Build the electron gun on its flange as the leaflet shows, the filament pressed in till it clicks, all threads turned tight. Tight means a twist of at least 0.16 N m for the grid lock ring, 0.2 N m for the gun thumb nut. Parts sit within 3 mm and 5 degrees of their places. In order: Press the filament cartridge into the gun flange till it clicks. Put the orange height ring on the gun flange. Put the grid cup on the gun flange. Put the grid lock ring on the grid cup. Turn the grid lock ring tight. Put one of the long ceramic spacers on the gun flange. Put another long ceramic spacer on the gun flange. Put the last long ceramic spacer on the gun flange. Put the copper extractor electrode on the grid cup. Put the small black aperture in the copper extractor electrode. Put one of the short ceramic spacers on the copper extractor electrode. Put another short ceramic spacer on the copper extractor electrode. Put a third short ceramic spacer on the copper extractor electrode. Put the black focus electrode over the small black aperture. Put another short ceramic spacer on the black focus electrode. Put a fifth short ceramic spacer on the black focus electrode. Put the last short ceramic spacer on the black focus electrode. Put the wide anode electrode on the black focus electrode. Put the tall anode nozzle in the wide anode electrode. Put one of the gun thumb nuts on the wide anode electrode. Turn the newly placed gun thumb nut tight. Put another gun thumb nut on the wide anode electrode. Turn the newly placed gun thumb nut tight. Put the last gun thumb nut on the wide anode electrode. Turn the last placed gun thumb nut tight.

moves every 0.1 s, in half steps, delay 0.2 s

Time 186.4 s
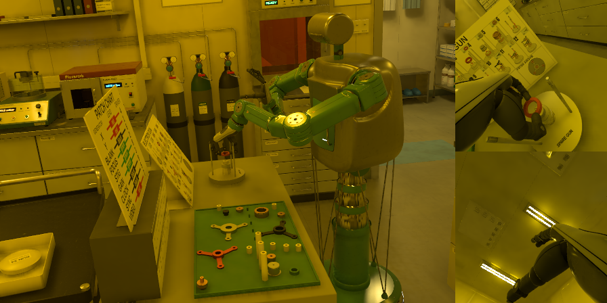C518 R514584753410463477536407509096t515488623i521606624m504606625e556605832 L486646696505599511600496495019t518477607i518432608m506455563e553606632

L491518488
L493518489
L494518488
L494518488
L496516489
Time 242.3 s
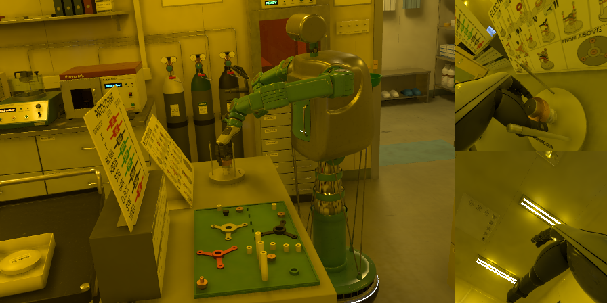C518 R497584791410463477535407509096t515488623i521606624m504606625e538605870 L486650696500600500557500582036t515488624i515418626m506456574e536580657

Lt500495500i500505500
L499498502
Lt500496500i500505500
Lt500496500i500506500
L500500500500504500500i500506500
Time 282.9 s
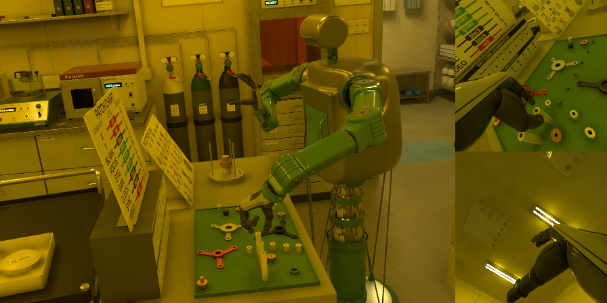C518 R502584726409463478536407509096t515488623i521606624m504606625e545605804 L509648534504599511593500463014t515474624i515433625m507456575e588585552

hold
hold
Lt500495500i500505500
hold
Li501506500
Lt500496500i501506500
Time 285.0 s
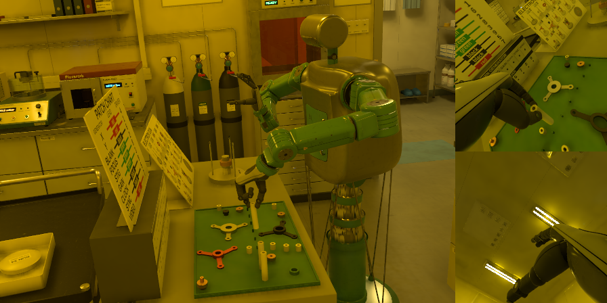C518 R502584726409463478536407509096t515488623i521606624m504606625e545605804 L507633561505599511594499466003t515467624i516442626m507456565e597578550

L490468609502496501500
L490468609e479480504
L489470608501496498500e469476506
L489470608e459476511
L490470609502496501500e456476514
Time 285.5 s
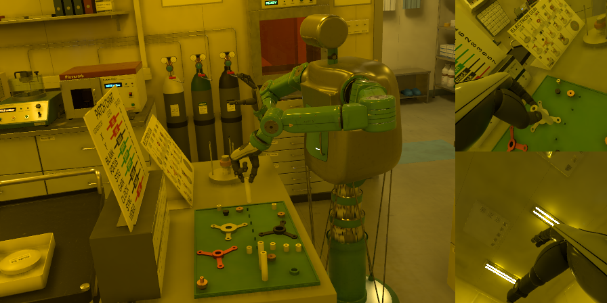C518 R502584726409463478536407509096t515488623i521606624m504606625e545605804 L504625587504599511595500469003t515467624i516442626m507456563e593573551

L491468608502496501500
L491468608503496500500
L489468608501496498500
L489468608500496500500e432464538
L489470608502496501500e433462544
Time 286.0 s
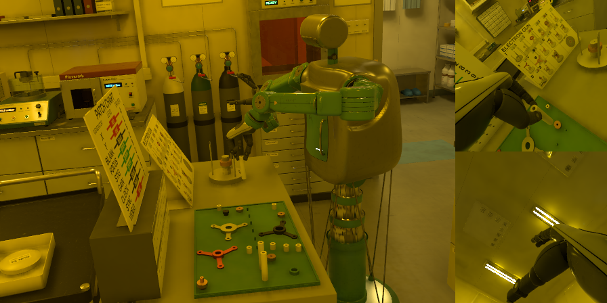C518 R502584726409463478536407509096t515488623i521606624m504606625e545605804 L501617616504599512596500472003t515467624i516442626m507456563e578566556

L491470608502496501500e431464552
L491468608e431466558
L489468608500496500500e431466568
L489474608e434466578
L490478609502496501500e440468583
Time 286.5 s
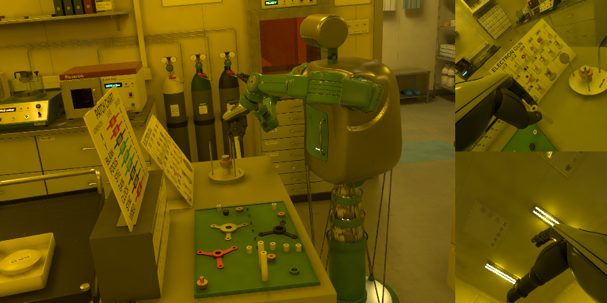C518 R502584726409463478536407509096t515488623i521606624m504606625e545605804 L498608648503599511597500476003t515467624i516442626m507456563e559556571

L491484612502496501500
L490492609t502489497i501512495m500499500
L490500604500498500500
L491504592500496500500e464492584
L494504569e478490567
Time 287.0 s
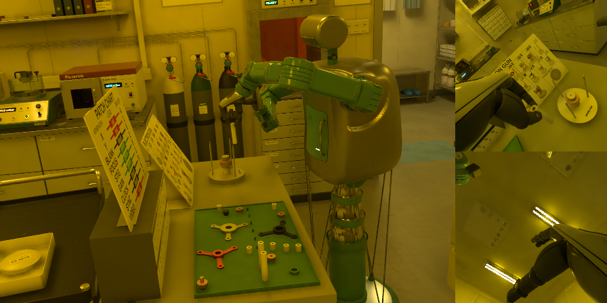C518 R502584726409463479536407509096t515488623i521606624m504606625e545605804 L496606674503599512598500479003t515467624i516443625m507455563e544551595

L498504542e487498539
L499502517
L499500504502500501500
hold
hold
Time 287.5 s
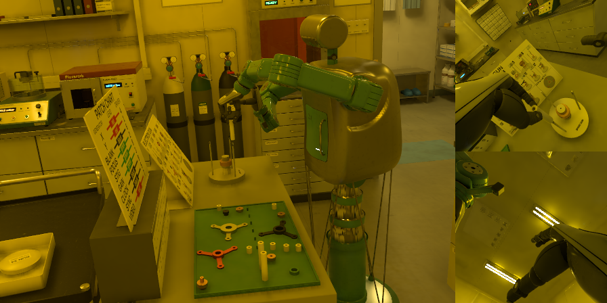C518 R502584726409463478536407509096t515488623i521606624m504606625e545605804 L495606685502599512598500480004t515467624i516443625m507455563e541550605

L500502500499500502500
L498506499
L500510500499500502500
L500514500
L500516500
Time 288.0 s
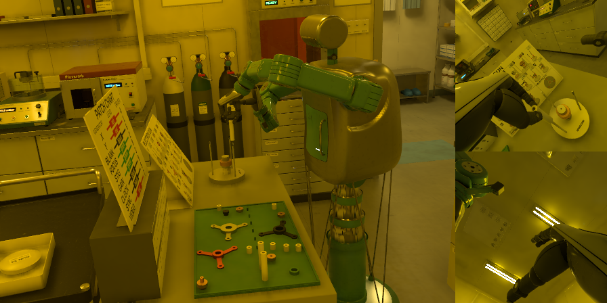C518 R502584726409463478536407509096t515488623i521606624m504606625e545605804 L494607685501599511598501480004t515467624i516443625m507455563e541551605

L500516500
hold
L500502500
hold
hold
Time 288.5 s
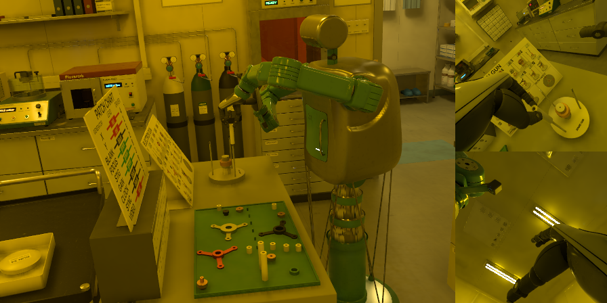C518 R502584726409463478536407509096t515488623i521606624m504606625e545605804 L494610685501599511598501480004t515467624i516443625m507455563e540552605

L500514500
L500530500
L500552500
L500568500e489528504
L502574501
L502574501
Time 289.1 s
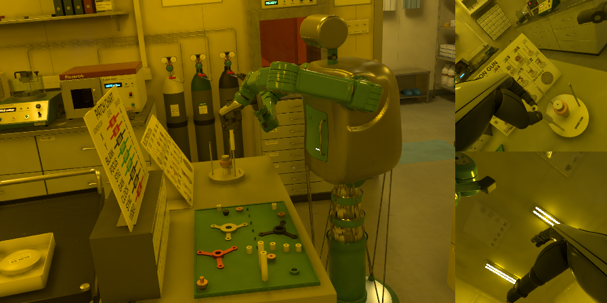C518 R502584726409463478536407508096t515488623i521606624m504606625e545605804 L494623685501599511598501480004t515467624i516443625m507455563e538557605

L500576500i502510497
L498574499
L500566500e491540508
L500556500e494530508
L500538500
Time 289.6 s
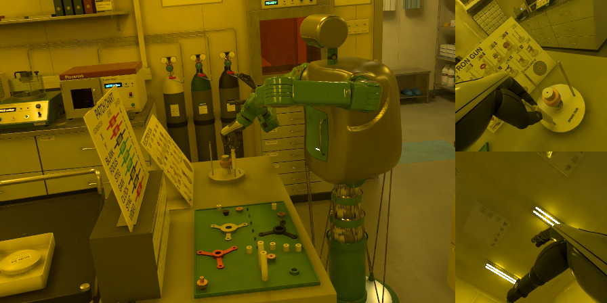C518 R502584726409463478535407509096t515488623i521606624m504606625e545605804 L494640685501599511598501480003t515467624i516442626m507455563e535569607

L500522500502500501500
hold
hold
hold
Lt501494498i500506498
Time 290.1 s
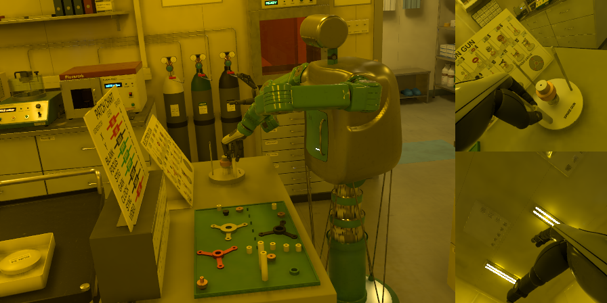C518 R502584726409463478536407509096t515488623i521606624m504606625e545605804 L495646685501599512598502480003t515467624i516442626m507455563e535572607

Lt501500500i500501500
Lt500501500i500499500
L498498499t500501500i500498500
L501484496t500502500i500498500
L501470486t500503500i500497500
L504474452500498500500t500506500i500492500m500502503
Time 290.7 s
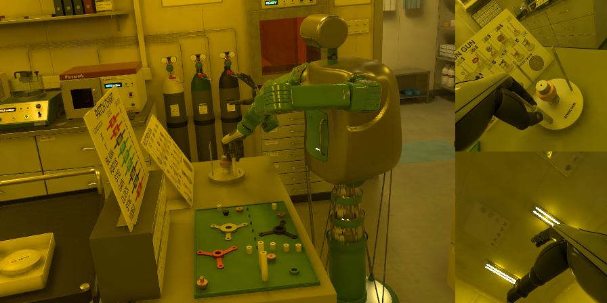C518 R502584726409463478536407509096t515488623i521606624m504606625e545605804 L494644685501599512598502480007t515470624i516440626m507455563e535571607

L507488417500496500500t500504500i499493500m500502505e527480427
L510496396t500502500m499501507e537482414
L511500392498498499500m499500506
L511500392498496499500m500500502
L510502391m500500502
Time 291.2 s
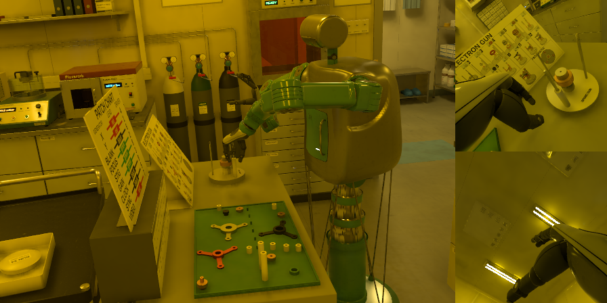C518 R502584726410463478536407508096t515488623i521606624m504606625e545605804 L497641664500599512598502482015t515474624i515432626m506457570e543567588

L511502392501496498500m500500502e562492424
L511502392
L510500393498496499500m500500502
L510502393m500500502
L509500392500496500500m500499502
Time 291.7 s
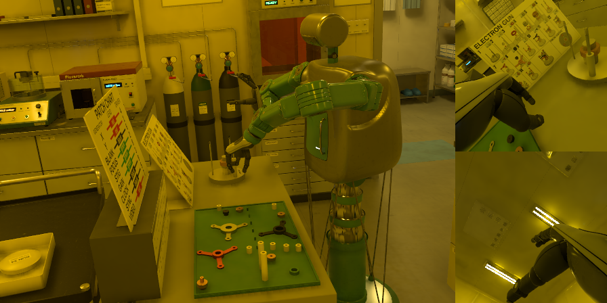C518 R502584726410463478536407509096t515488623i521606624m504606625e546604804 L500641634500599512599501486015t515474624i515432626m506457572e560566567

L510500391e578512449
L511502392500496500500e579516455
L509500392e574524464
L509500392498496499500e573520469
L511502392
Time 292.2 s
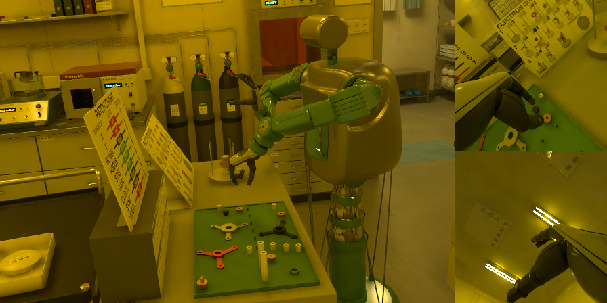C518 R502584726409463478536407508096t515488623i521606624m504606625e545605804 L502641606500599512599502489015t515474624i515432626m506456574e581570554

L511502392498498499500e563522481
L510500391500496500500
L510502391
L509500392498498499500
L510500393498498499500
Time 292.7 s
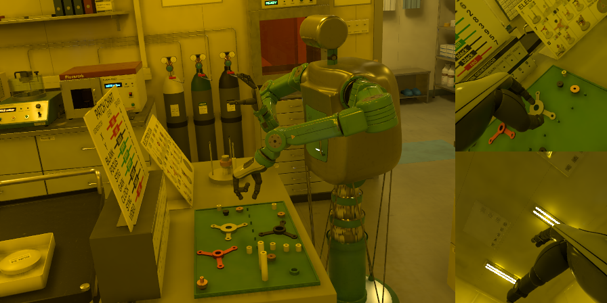C518 R502584726410463478536407508096t515488623i521606624m504606625e545605804 L505641576500599513600501492015t515474624i515432626m506456574e597575550

L511500392498496499500
L511502392
L511502392500498500500
L509502392500496500500e489500501
L510500393
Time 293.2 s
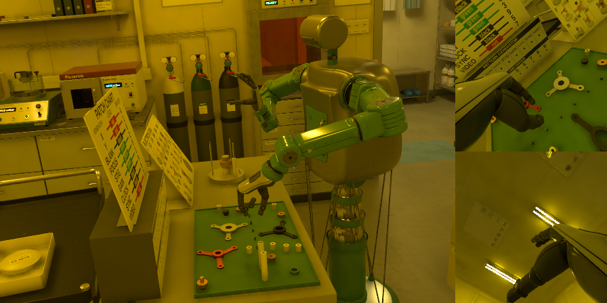C518 R502584726409463478536407508096t515488623i521606624m504606625e545605804 L508642547500599513600501494015t515474624i515432626m506456574e601578549

L508500399498498499500
L508502412498498499500
L504500437
L504500460499498502500
L502500481
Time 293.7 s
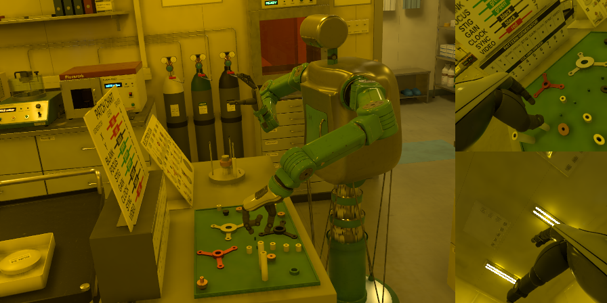C518 R502584726409464478535407508096t515488623i521606624m504606625e545605804 L510642523500599513600500497015t515474624i515432626m506456574e593580550

hold
hold
L500518500498500499500
L500534497
L498538499
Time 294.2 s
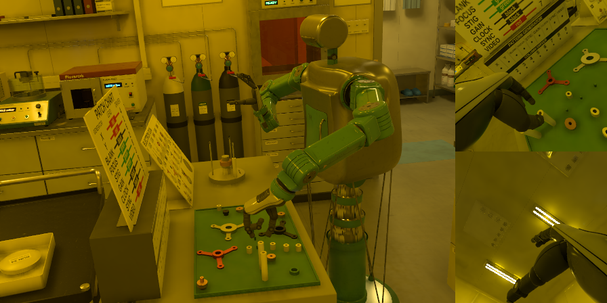C518 R502584726409463478536407509096t515488623i521606624m504606625e545605804 L511643521500599512600500497015t515474624i515432626m506456574e592581551

L498530499
L500516500
hold
L500500500
hold
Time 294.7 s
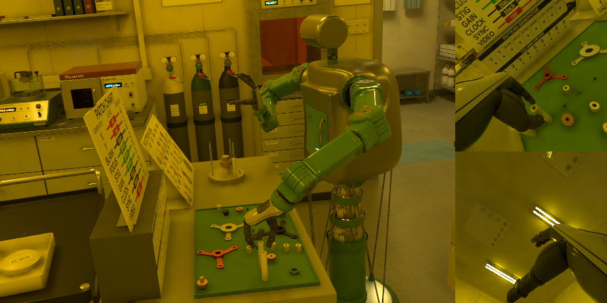C518 R502584726409463478536407509096t515488623i521606624m504606625e545605804 L510649521500599512600500497015t515474624i515432626m506456574e590583551

Lt500498500i500505499
Lt500495500i500507499
Li500506500
Lt500496500i500504500
Lt500496500i501504500
Lt500496500i501505500
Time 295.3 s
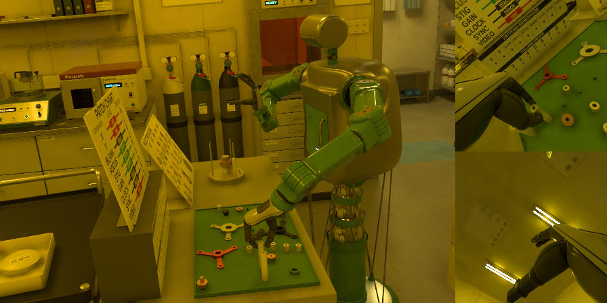C518 R502584726409463478536407509096t515488623i521606624m504606625e545605804 L510649521500599512600500497007t515470624i515439626m506456574e590583551

Lt499500500i500501500
Lt500496498i500505498m500500499
Lt501491497i501509496m500500497
Lt502488496i502511496
L500496500t501489497m500500497
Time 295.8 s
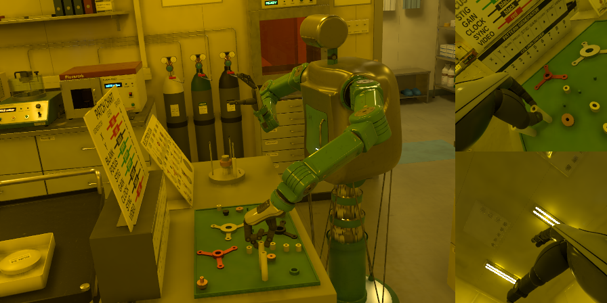C518 R502584726409463478536407509096t515488623i521606624m504606625e545605804 L510649521500599512600500497004t515468624i516442625m506456573e590583551

L500480500m500500497
L499462507m500500497
L490450538500502500500m500500497e522466495
L483448570500504500500e528464494
L480456594501506498500m500500497
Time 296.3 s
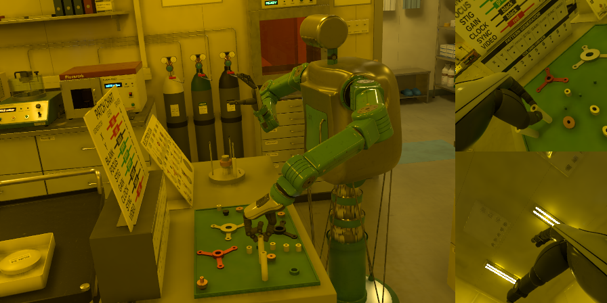C518 R502584726409463478536407508096t515488623i521606624m504606625e545605804 L510643524500599512600500497003t516467624i516442625m506456569e593579550

L480468604501508498500
L476472608500508500500m500500497
L476472608500508500500
L476474608502508501500m500500497
L474474607502508501500e479480504
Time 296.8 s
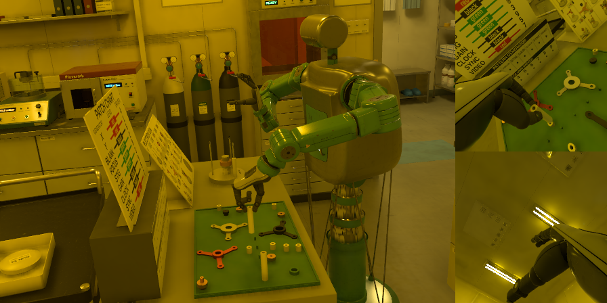C518 R502584726409463478536407509096t515488623i521606624m504606625e545605804 L504633551502599511600500490003t516467624i516442625m507456565e597575550

L476474608503508500500e472476506
L475472610501508498500e466476511
L476474608500508500500e459476513
L476474608500508500500e454472517
L476474608503508500500e450468522
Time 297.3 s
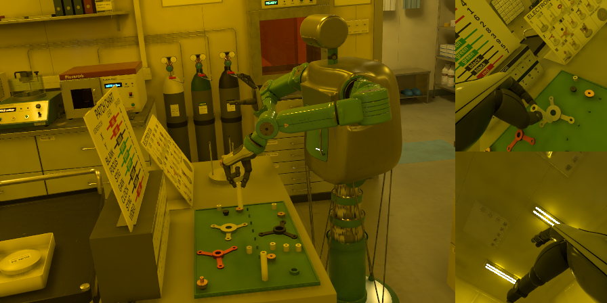C518 R502584726409463478536407509096t515488623i521606624m504606625e545605804 L496626583502599511598500482003t516467624i516442625m507456563e589569552

L476474608502508501500
L476474608500508500500
L476474608500508500500
L476474608502508501500
L476474608502508501500e439468549
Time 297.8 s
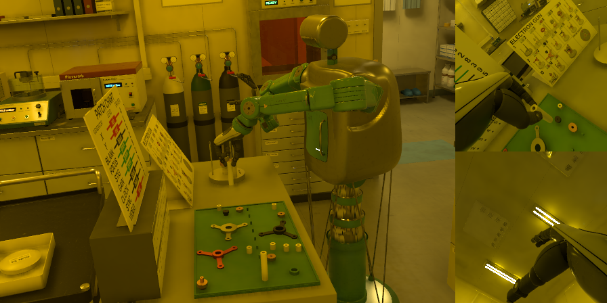C518 R502584726409463478536407509096t515488623i521606624m504606625e545605804 L490619609503599511597500476003t516467624i516442625m507456563e574561560

L474474607500508500500e438466556
L474474607500508500500e439470561
L476474608502508501500
L477472607502508501500
L477474607500508500500
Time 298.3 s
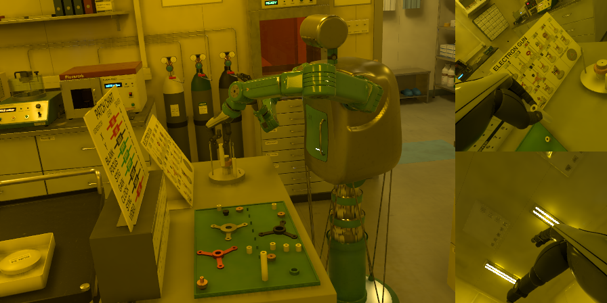C518 R502584726409463478536407509096t515488623i521606624m504606625e545605804 L484612638504599511595500469003t516467624i516442625m507456563e557553575

L476476608500508500500e450484580
L476478608500508500500e453488585
L476480608502508501500e458496586
L475488610502508501500e460502593
L475494610502508501500
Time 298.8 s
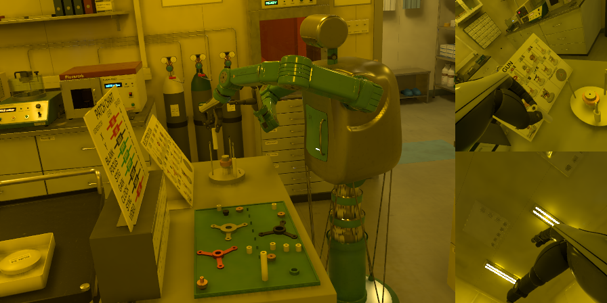C518 R502584726409463478536407509096t515488623i521606624m504606625e545605804 L477606667505599511592499462003t516467624i516442625m507456563e544550596

L477500604502508501500
L481506592500506503500
L485506567500504503500e480532561
L491504541e486534534
L495502516e492516517
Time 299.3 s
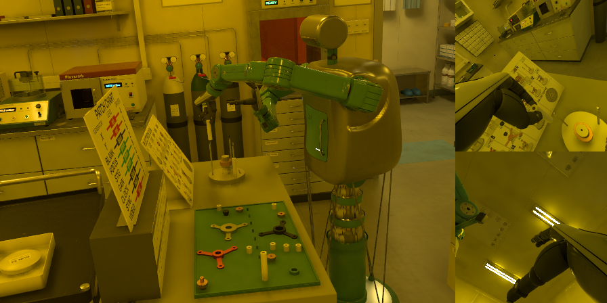C518 R502584726409463478536407509096t515488623i521606624m504606625e545605804 L472606692506599511590500456003t516467624i516442625m507456563e536556619

hold
hold
L500500500
hold
L500502500
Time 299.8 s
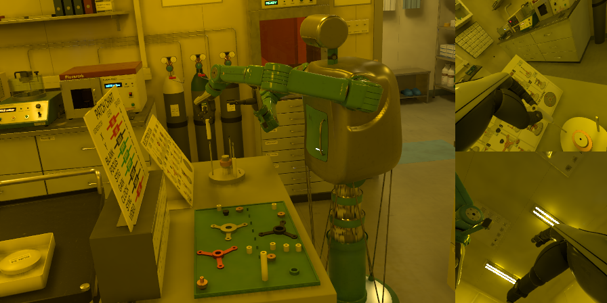C518 R502584726409463478536407509096t515488623i521606624m504606625e545605804 L471607695505599511590500456003t516467624i516442625m507456563e535558621

L503506500e497512495
L502512497e495518491
L501514498e498516493
L500514500e498520493
L500512500
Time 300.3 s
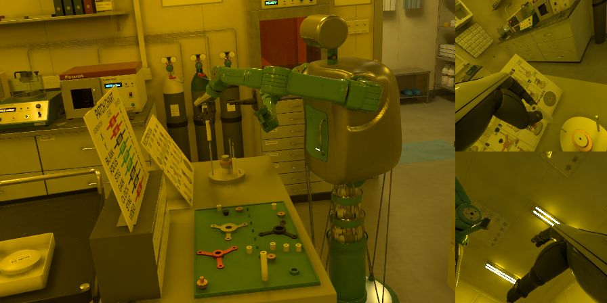C518 R502584726409463478536407508096t515488623i521606624m504606625e545605804 L471609694505599511590500456003t516467624i516442625m507456563e535561620

L500508500
hold
hold
L502514501e498516496
L502530501e495534493
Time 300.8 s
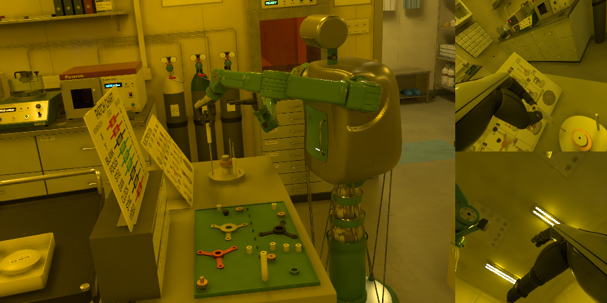C518 R502584726409463478536407509096t515488623i521606624m504606625e545605804 L471611694505599511590500456003t516467624i516442625m507456563e534563619

L501552498e493546492
L501568498500502500500e493556492
L500578500e496558492
L500576500e498558496
L500574500e500558500
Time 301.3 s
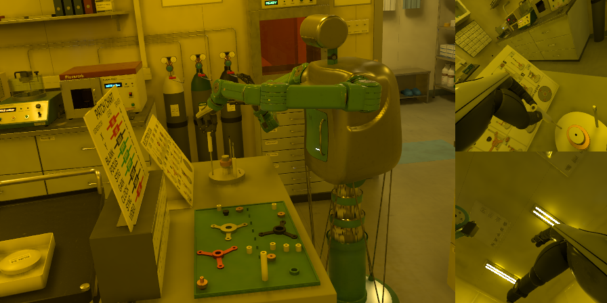C518 R502584726409464478535407509096t515488623i521606624m504606625e545605804 L472627694505599511589501455003t515467624i516442625m507456563e533575618

L500574500
L502566501
L502554501t502490497i501509497m500499500e505540504
L500538500e506536502
L500524500e504526501
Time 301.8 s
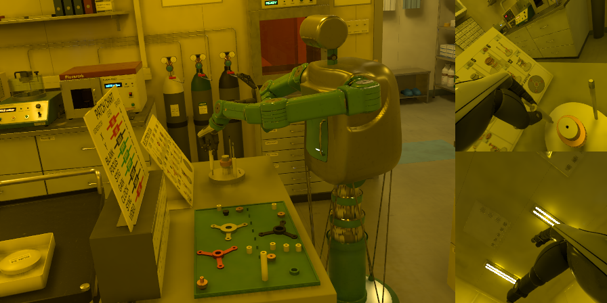C518 R502584726409463478536407508096t515488623i521606624m504606625e545605804 L472643695505599511589500455003t515467624i516442625m507456563e533588619

hold
hold
hold
L500502500
L500504500
hold
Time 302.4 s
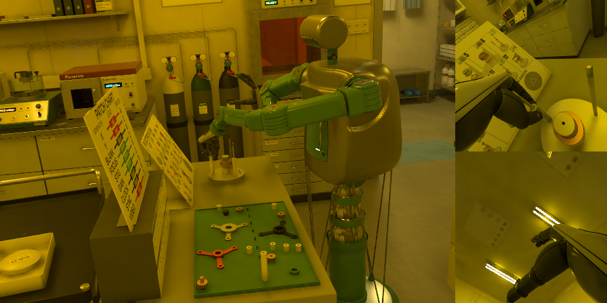C518 R502584726409463478536407509096t515488623i521606624m504606625e545605804 L472646694505599511589501455003t516467624i516442625m507455563e533592619

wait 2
Lt501495499i501505499
Lt500501500i500501500
Li500499500
L501496498t500502500i500499500
L501482498t500502500i500498500
L502466491500498500500t500503500i500497500
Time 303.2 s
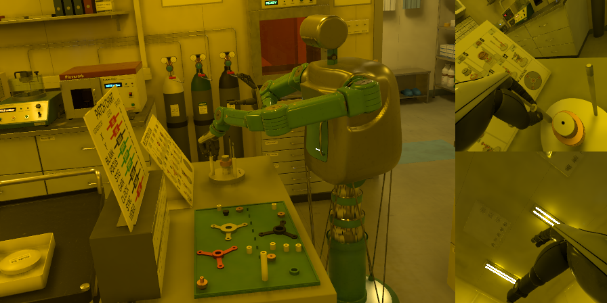C518 R502584726409463478536407509096t515488623i521606624m504606625e545605804 L472646694505599511589501455006t516469624i516440625m507455563e533592619

L507460462500494500500t500503500i500494500m500502503
L516464428500492500500t499503500i499494500m500501504
L520480404500490500500i499496500m500501507
L521494392500488500500m500499505e527490401
L523502391501488498500m500500503
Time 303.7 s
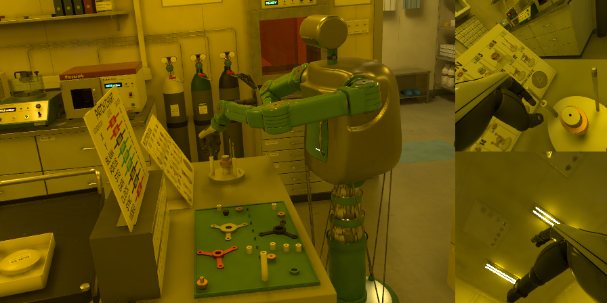C518 R502584726410463478536407509096t515488623i521606624m504606625e545605804 L474638684504599512591501459012t515472624i515434625m507456566e535588605

L523502391500488497500m500500502
L523504391498486499500m499500502
L523504391498486499500
L524504392500486497500m500500502e555492424
L524502392500488497500m500500502
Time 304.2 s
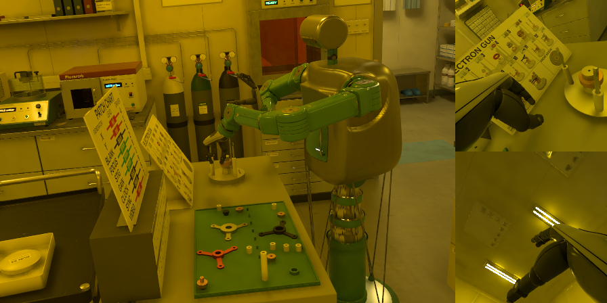C518 R502584726410463478536407508096t515488623i521606624m504606625e545605804 L480638655502599512596501471014t515473624i515433625m506456571e547588580

L523502391500488500500m500500502
L523504391500488500500m500500502
L523504391498486499500
L521502392498486499500e568492452
L521502392500486500500e566488458
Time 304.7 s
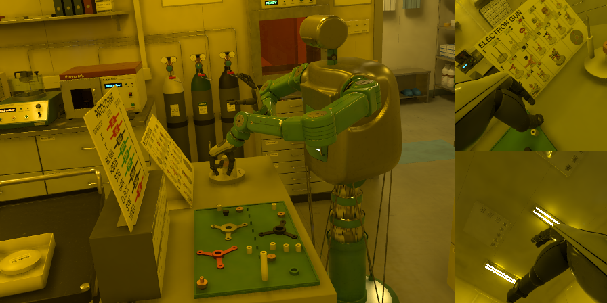C518 R502584726410463478536407508096t515488623i521606624m504606625e545605804 L487639623501599512599501484014t515473624i515433625m506457574e564587563

L524502392501488498500
L524504392500488497500
L523502391498486499500
L523502391500486500500
L523502391500486500500
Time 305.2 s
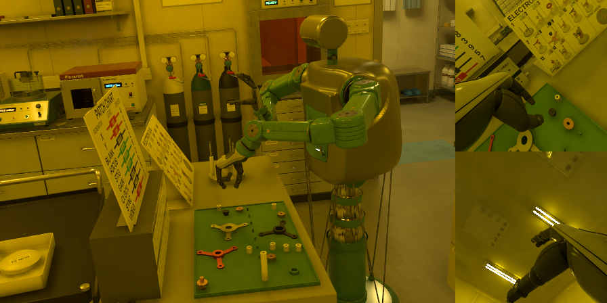C518 R502584726409463478536407508096t515488623i521606624m504606625e545605804 L492640596501599512600500495014t515473624i515433625m506457574e582585554

L523502391500488500500
L523504391498488499500e544488489
L523504391498486499500
L521502392500486500500
L523502391500486500500
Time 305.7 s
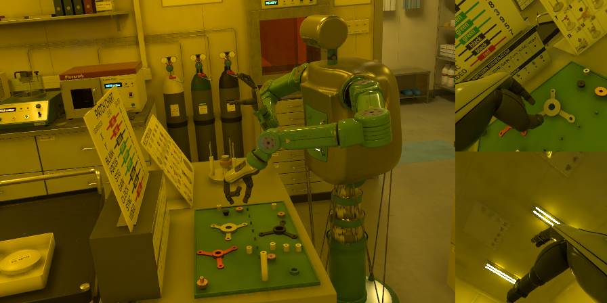C518 R502584726409463478536407509096t515488623i521606624m504606625e545605804 L499641564499599512600500508014t515473624i515433625m506457574e595583550

L523502391500486500500
L521502392500486500500
L524504392498486499500
L524502392497488500500
L523502393499488502500
